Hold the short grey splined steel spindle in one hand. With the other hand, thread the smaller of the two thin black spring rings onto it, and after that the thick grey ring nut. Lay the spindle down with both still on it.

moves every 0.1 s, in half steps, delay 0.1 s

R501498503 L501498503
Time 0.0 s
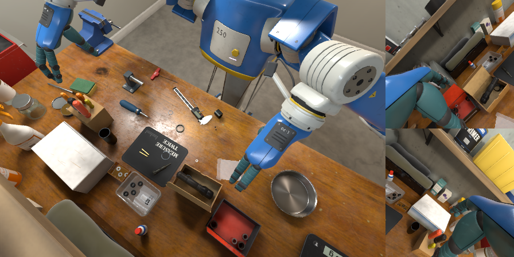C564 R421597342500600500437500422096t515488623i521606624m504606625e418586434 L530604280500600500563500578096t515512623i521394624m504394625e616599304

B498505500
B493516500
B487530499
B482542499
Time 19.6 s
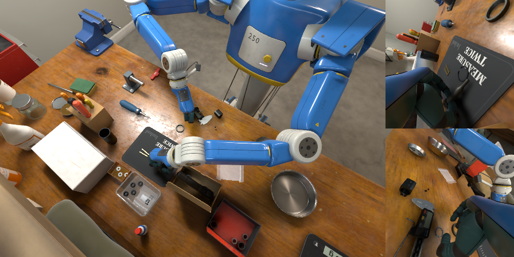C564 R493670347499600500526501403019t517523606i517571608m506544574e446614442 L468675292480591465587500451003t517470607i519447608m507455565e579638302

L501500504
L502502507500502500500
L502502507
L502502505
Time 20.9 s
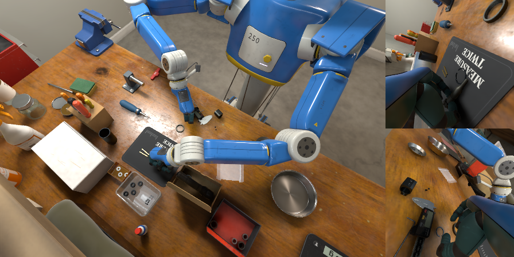C564 R493671347500600500526500403019t517523606i517571608m506544574e446615442 L467677293480591465587500450004t517470607i519446608m507456566e578638303

R504518501 L504496501500502500500t499509501i498485499m500500505
R504518501 L504496499505504498500t500502499i498490500m500500506
R503516499 L504496499511508493500t501497499i499497500m500500505
R503514499 L504496499514510490500m500500504
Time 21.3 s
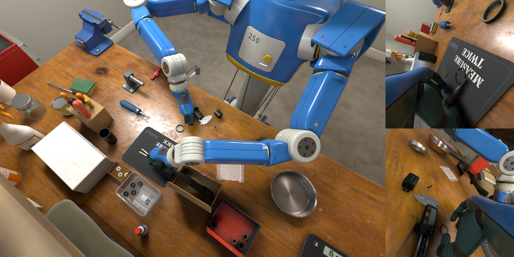C564 R493676347501600500526500403019t517523606i517571608m506544574e446618442 L468677293480592467586500449020t516478607i517431608m507456571e577638303

R502512501 L504498499517512489500i500501500
R502510501 L507498498517512489500
R502506501 L506500500516510491500
R502502501 L504500499513508492500
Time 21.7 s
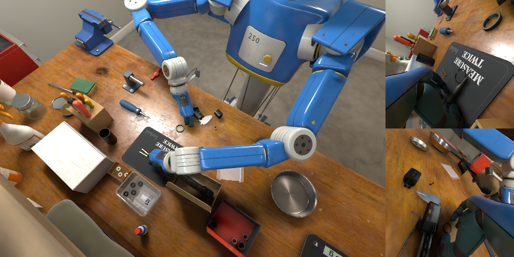C564 R493678347501600500526500403019t517523606i517571608m506544574e446619442 L468677294485596478582500442016t517475607i517431608m507456574e574635304

L504500499511506493500
L504500501506504496500
R504500501
hold
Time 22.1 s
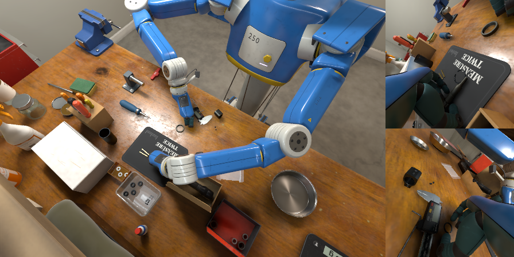C564 R493679347501600500526499403019t517523606i517571607m506544574e446620442 L469678294489598486579500439016t517475607i517432608m507456574e570634305

Ri500500501
Lt500496500i500505500
R502500501 L500498500500494500500
L499498497498488499500
Lt500497499i500505500
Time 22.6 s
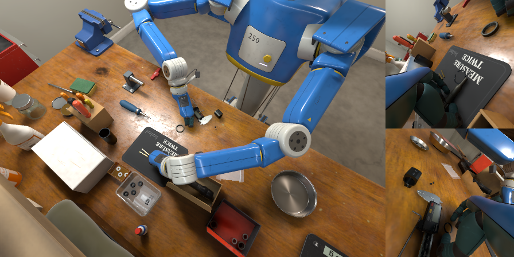C564 R493679347501600500526499403019t517523606i517570607m506544574e446620442 L468678294489598486580500440012t517473607i517435608m507456574e570634305

L503498499500496500500t500498500i500505501
Lt500498500
Lt500497500i500505500
Lt501497500i501505500
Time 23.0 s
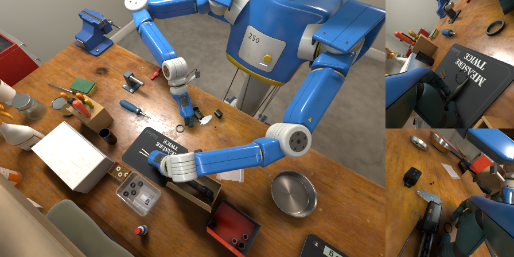C564 R493679347501600499526499403019t517523606i517570607m506544574e446620442 L468678294490598486582500443006t517470606i518440608m507456574e570634305

Ri499500501 Lt501496500i501505500
Rt501505500i500495501 Lt500500499i500501500
Lt500498498i500503498m500500499
R502500501 Lt500495497i501506496m500500497
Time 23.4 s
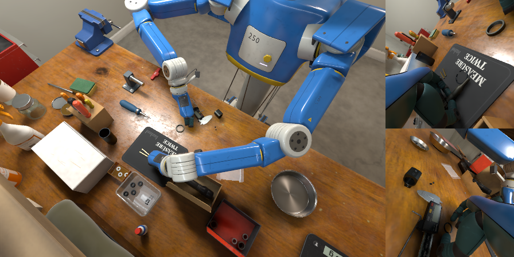C564 R493679347501600499526499403016t517525606i517569608m506544574e446620442 L468677294490598486582500443003t518468606i518443608m507456574e570634305

Ri500495500 Lt501492496i502508495
Rt500501500i500495500 Lm500500497
Rt500501500i501495500 L502498501t501493497i502508496m500500497
Rt500503500i500495500 Lm500500497
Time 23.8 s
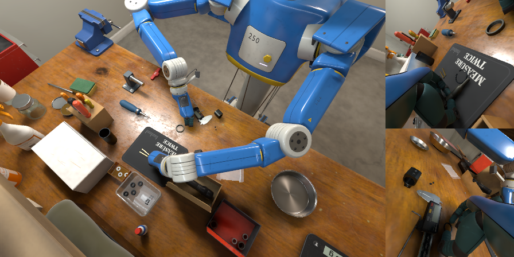C564 R493679346501600500526499403010t517529606i518564608m506544574e446620442 L468678293490598486582500443001t518466605i519444607m507456571e570634305

Rt500503500i500496500 Lm500500497
Rt500500499i500499500 Lm500500497
Rt500501499i500499499m500500497
Rt501502499i501497499 Li500508496m500500497
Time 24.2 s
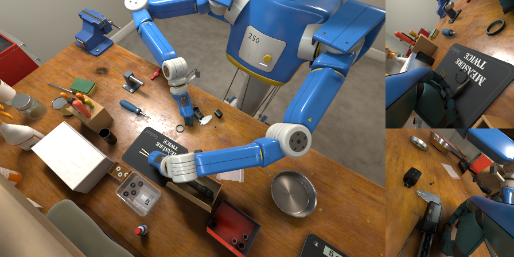C564 R493679346501600500526500403009t517529607i518561608m506544574e446620442 L468678293490598486582500443000t518465605i520444607m507456567e570634305

R502498501m500500497
Rm500500497
Lm500499498
hold
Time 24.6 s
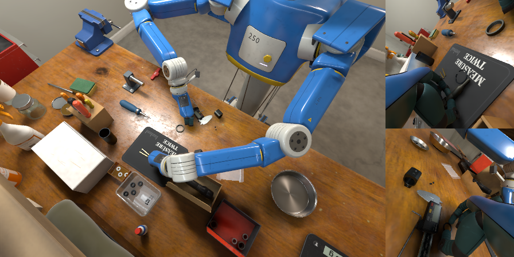C564 R493679347501600500526500403008t518530607i518562608m506544571e446620442 L468678294490598486582500443000t518465606i519444607m507456565e570634305

R502498501 L502496501
R502494501 L504486501
R502486501 L505470504
R504472501 L506446508t501496498i501506497
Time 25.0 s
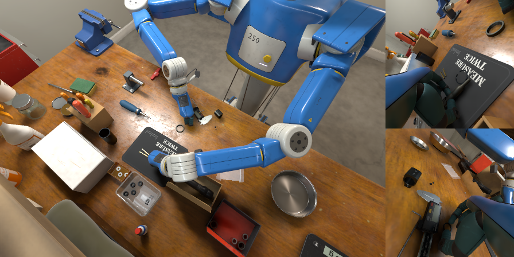C564 R493678347501600500526500403008t518530607i518562608m506544569e446619442 L468675294490598486582500443001t518465606i519444607m507455563e570633305

R504460501 L507430511502498501500t500498499i500504498
R504444501 L502422513512492502500
R502434501 L497426514523486501500t500498499i500504498
R501428498 L490442511529482502500
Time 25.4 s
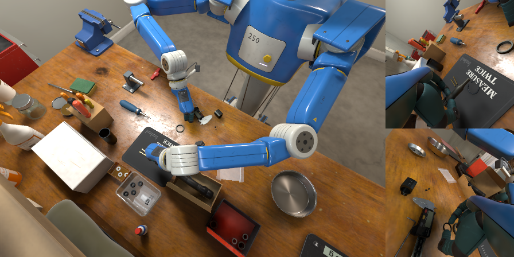C564 R493669347501600500526500403008t518530607i518562608m506544569e446615442 L469663296490599491584503446001t518466606i518443608m507455563e571629303

R499428497500502500500 L486460510531480502500
R496428494501506498500 L486472510533480503500
R490428492501512498500 L486472510533480503500
R485428488499516497500 L487470508533478503500
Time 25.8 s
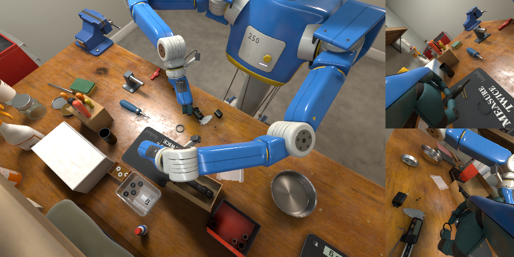C564 R491653346501600500521499402008t518530607i518562608m506544569e445606442 L465654299489598515592516463002t518466606i518443608m507455563e568628304

R482432485499518497500 L487470508531478502500
R478434484499520496500 L486472510533480503500
R480434485498520495500 L486472510532480505500
R480434485498520495500 L489474509530478504500
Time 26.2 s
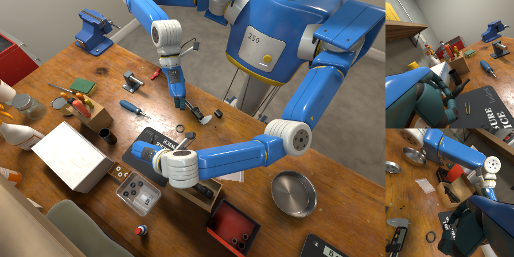C564 R487641343504600499509498400008t518530607i518562608m506544569e445601442 L461649302484593533595523480001t518466606i518443608m507455563e567628305

R480434485499520497500 L489472509531478502500e502504501
R480432485499522497500 L488472511533480503500
R480432485499522497500 L489472509533480503500
R480434485499520496500 L488474511531480502500
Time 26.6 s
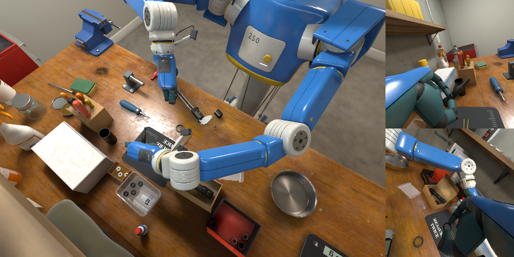C564 R482627340506600496494497400008t518530607i518562608m506544569e446596440 L458644304477583551596527501001t518466606i518443608m507455563e567629305

R480434485499520496500 L488472511533478503500
R480432485499520497500 L487474513533478503500
R480432485499520497500e506468483 L487472513532480505500
R477436481497522497500 L488472511532480505500
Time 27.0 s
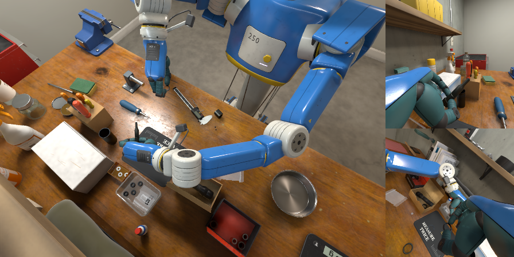C564 R477612336509599494477497403008t518530607i518562608m506544569e447589436 L454637307465567566594525524001t518466606i518443608m507455563e569634306

R471442480497522497500 L490474511531480502500
R461454472499520497500 L487474513531478502500
R452468467499516497500t498502499m500500499 L487474513531478502500
R448480461499516497500 L487474513533480503500
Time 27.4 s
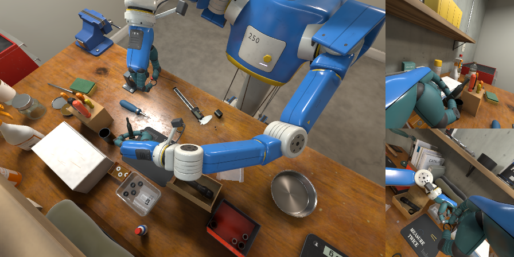C564 R470603331511599492465496407008t518530607i518562608m506544569e447585433 L451632310455553572589519541001t518466606i518443608m507455563e569637307

R445486462499516497500 L489474513533480503500
R445490462499516497500 L489474513530480504500
R447490463498514499500 L489476513528482503500
R448490461498514499500 L492480512525484502500
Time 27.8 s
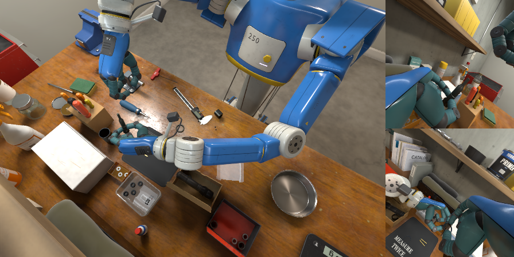C564 R458601323512599490454497411008t517530607i518562608m506544568e448585427 L447627312444535575582509557001t518466606i518443608m507455563e571641308

R450492462498514499500 L494482511520486503500
R456502468498512499500 L496484507516490501500e502502501
R465512473498510499500 L498488506512492502500
R482522483
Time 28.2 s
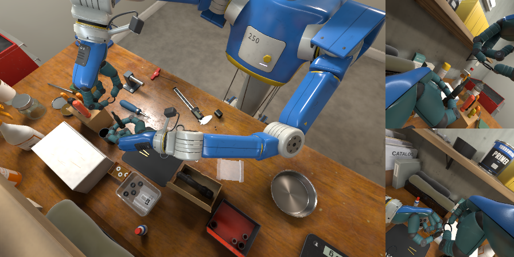C564 R447601315513598488446497416008t517530607i518562608m506544568e449585420 L445624314437524574576501565001t518466606i518443608m507455563e571642309

R496524492 L503496503502498501500
R503518499500502500500t501501499
R504510501
R506504502
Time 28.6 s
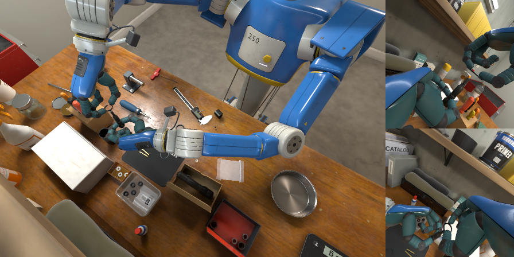C564 R445606314513598488444497417008t517530607i518562608m506544568e449588419 L445623314436522573575500566001t518466606i518443608m507455563e571643309

R504500501
hold
hold
R504504501
R503512499
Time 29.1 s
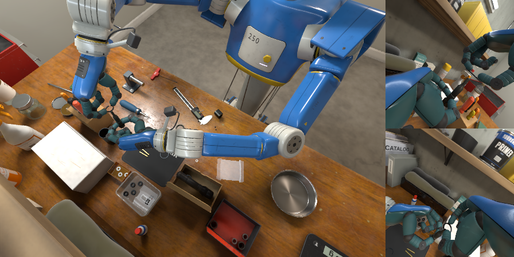C564 R445606314513598488444497417008t518530607i518562608m506544568e449588419 L445623314436522573575500566001t518466606i518443608m507455563e571643309

R503520499
R503524499
R503526499
R504524499
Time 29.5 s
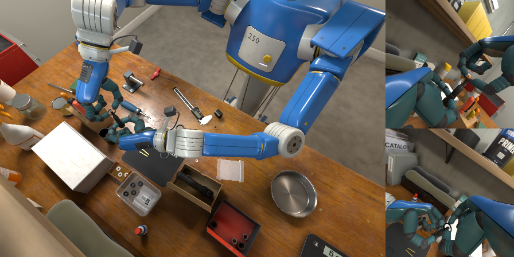C564 R445611313513598488444497417008t518530607i518562608m506544568e449590419 L445623314436522573575500566001t518466606i518443608m507455563e571643309

R504520499
R504516499
R504512499
R504508499
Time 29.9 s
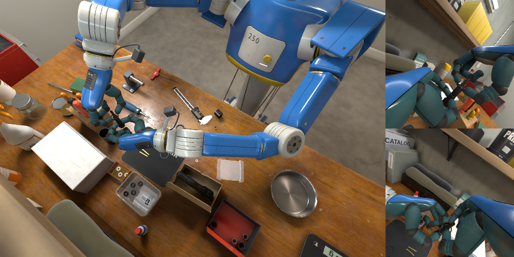C564 R445616313513598488444497417008t518530607i518562608m506544568e448592420 L445623314436522573575500566001t518466606i518443608m507455563e571643309

R504504501
R504500501
hold
hold
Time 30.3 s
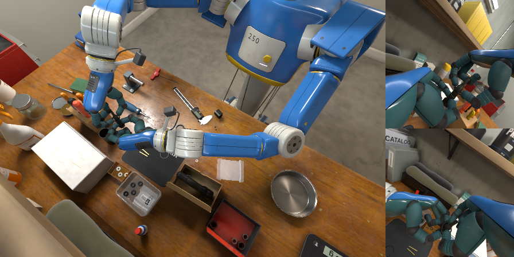C564 R445617313513598488444497417008t518530607i518562608m506544568e448593420 L445623314436522573575500566001t518466606i518443608m507455563e571643309

hold
hold
R504496499
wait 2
R504496501
hold
Ri500497499
Rt500501500i500499500
Rt500499500i500501500
Rt500496501i500503500
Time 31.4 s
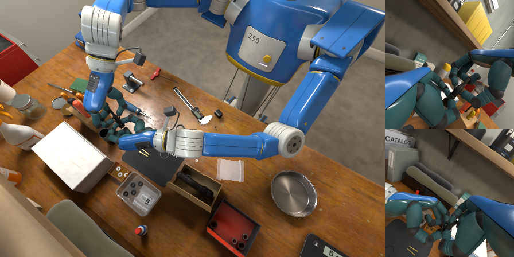C564 R445617313513598488444497417008t518530607i518562609m506544568e448593420 L445623314436522573575500566001t518466606i518443608m507455563e571643309

Rt500494501i500506500
Rt498487501i498515499m500500503
Rt497490499m500500504
Rt498493499m500500505
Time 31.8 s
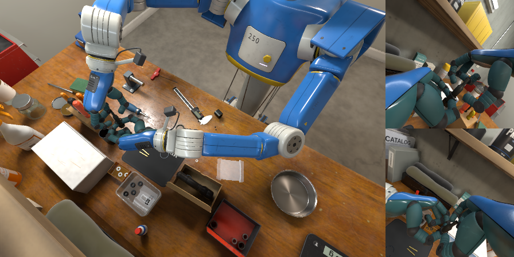C564 R445617313513598488444497417026t516518608i517574608m506544571e448593420 L445623314436522573575500566001t518466606i518443608m507455563e571643309

Rt500498499
hold
Rm500500501
Lt499498499i501505497m500500501
R504494501
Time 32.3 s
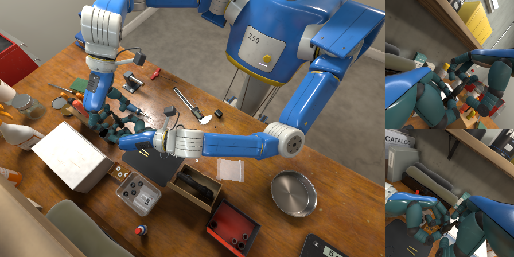C564 R445617313513598488444497417029t516517607i516577608m506544574e448593420 L445623314436522573575500566001t518466606i518443608m507455563e571643309

R504484501
R501468503
R501448504
R507434511
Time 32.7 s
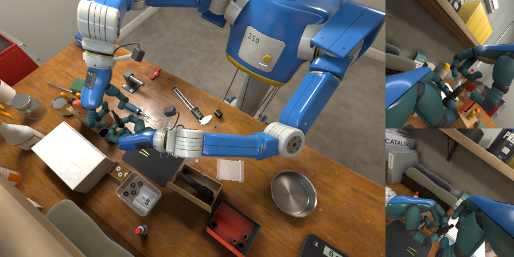C564 R445613313513598488445497417029t516517607i516577608m506544574e448592420 L445623314436522573575500566002t517466606i519443607m507455564e571643309

R534440524503506503500
R565458539506512506500
R587482547508516507500
R595504550508518507500
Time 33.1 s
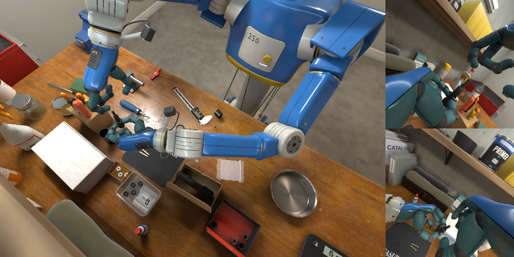C564 R453603319510599490440498420029t516517607i516578608m506544574e449585421 L445623314436522573575500566002t517466606i519443607m507455564e571643309

R588530545508516507500
R577552539508514507500
R557574530507510504500
R543592523506508502500
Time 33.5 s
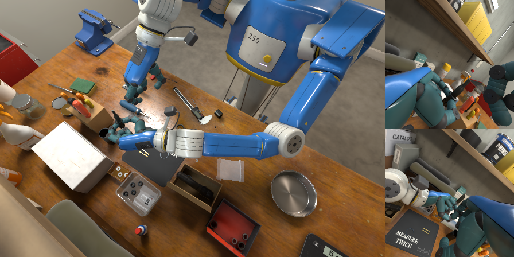C564 R471614328503600495431498428029t516517607i516578608m506544574e449584422 L445623314436522573575500566002t517466606i519443607m507455564e571643309

R536600519504506501500
R535598516504506501500
R535598516503506503500
R534600518503506503500
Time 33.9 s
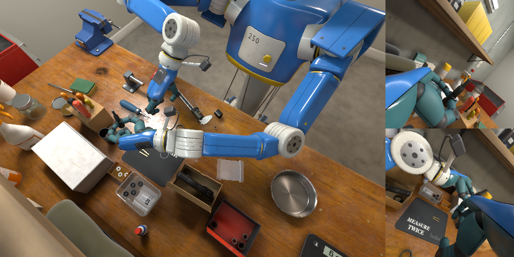C564 R478635332502600497427499431029t516517607i516578608m506544574e448592420 L445623314436522573575500566002t517466606i519443607m507455564e571643309

R534600518503506503500
R532596517504506501500
R526588511
R516580508502502501500
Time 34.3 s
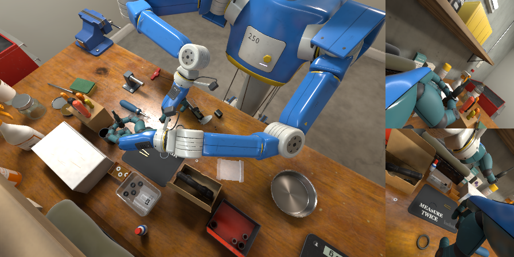C564 R484656335500600499425500434029t516517607i516578608m506544574e448602416 L445623314436522573575500566002t517466606i519443607m507455564e571643309

R507566504
R504552501
R502538501
R502524501
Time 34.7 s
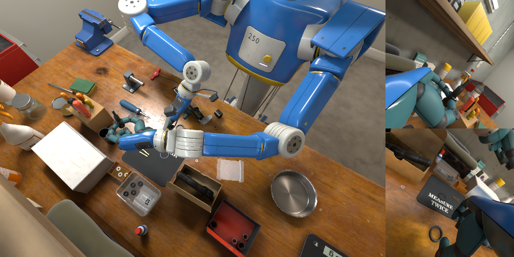C564 R485667335500600500425500434029t516517607i516578608m506544574e448608415 L445623314436522573575500566002t517466606i519443607m507455564e571643309

R504510501
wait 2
R502498501
hold
R502506501
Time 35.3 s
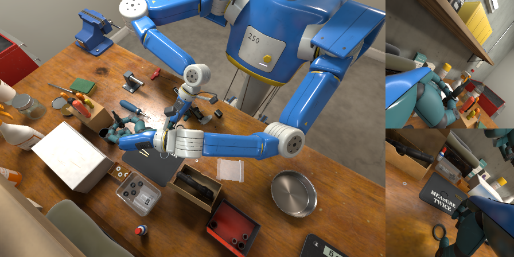C564 R485670335500600500425500434029t516517607i516578608m506544574e449610415 L445623314436522573575500566002t517466606i519443607m507455564e571643309

R502514501
R502526501
R500532500
R501530503
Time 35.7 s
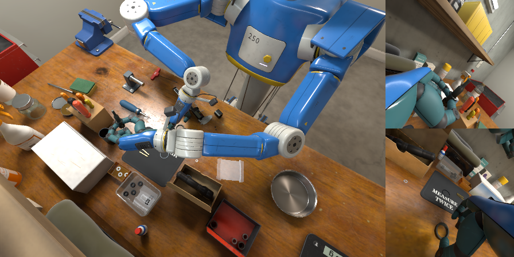C564 R485673335500600500425500434029t516517607i516578608m506544574e449612414 L445623314436522573575500566002t517466606i519443607m507455564e571643309

R502522501
R502512501
R502506501
hold
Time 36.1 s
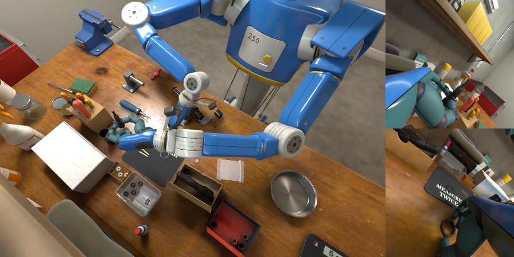C564 R485679335500600500425500434029t516516607i516577607m506544574e449615414 L445623314436522573575500566002t517466606i519443607m507455564e571643309

hold
hold
Rt501506499i500495500
R502500501
R502498501 L502496501t502498499i501504498
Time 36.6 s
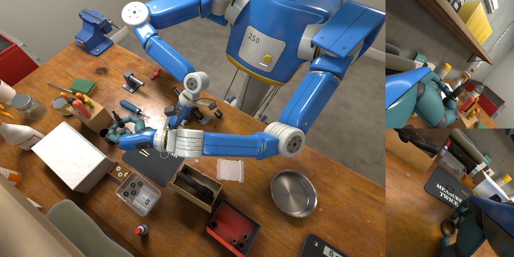C564 R485679335500600499425500434026t516519606i516576607m506544574e449615414 L445623314436522573575500566002t517466606i519443607m507455564e571643309

Ri500495500
Ri501495500
Rt500499501
Rt499498500i500499500
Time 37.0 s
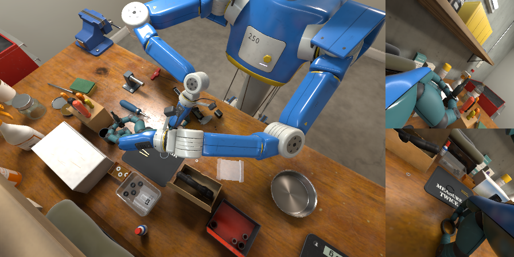C564 R485679335500600500425500434020t517522606i517570607m506544574e449615414 L445623314436522573575500566002t519466606i519443608m507455564e571643309

Rt500501499i500498499m500500498
Rt500505498i500496498m500500497
R501500503m500500497
Rt501506499i501494499m500500497
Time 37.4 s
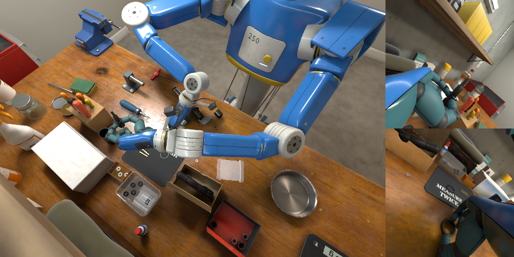C564 R485679335500600500425500434019t517523606i517569607m506544572e449615414 L445623314436522573575500566002t519466606i519443608m507455564e571643309

Rm500500497
R502500501i501495499m500500497
Rt500505499i501494499m500500497
R502500501m500500497
